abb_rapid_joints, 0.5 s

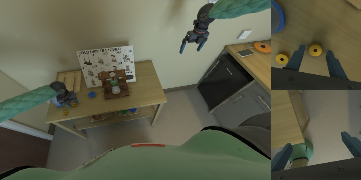R joints -40 122 18 114 104 -57 36, 662 -475 339, 0 0 -100, 0 -100 0, 110. L joints 42 63 -74 111 59 -72 65, 601 375 27, 0 1 -100, 26 -97 -1, 48. Torso joints 800. Base. Camera 131 -14 806, 54 -11 -84, -19 -98 0
T_ROB_R: MoveAbsJ [-39.9,122.0,17.9,113.9,104.0,-57.0,35.9], vmax, fine, tool0;
T_ROB_R: g_MoveTo 110.0;
T_ROB_L: MoveAbsJ [41.7,63.0,-73.8,110.5,59.2,-72.1,64.6], vmax, fine, tool0;
T_ROB_L: g_MoveTo 48.3;
Set_torso [800.1];
Set_base [0.0,0.0,0.0];

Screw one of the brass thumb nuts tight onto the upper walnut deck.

T_ROB_L: MoveAbsJ [41.2,62.6,-74.0,109.6,59.0,-71.4,64.0], vmax, fine, tool0;
